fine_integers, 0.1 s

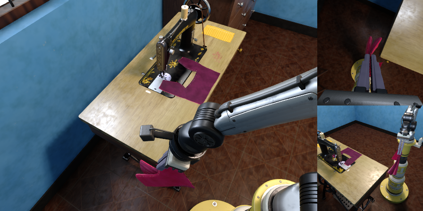R 326 71 943, 32 9 -94, 30 -95 1, 3. Camera 227 237 1464, 31 -50 -81, -86 -51 -1
32590,7125,94319,-30189,-4633,-5151,280

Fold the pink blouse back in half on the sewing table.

30949,7722,90020,-30150,-4629,-5113,534
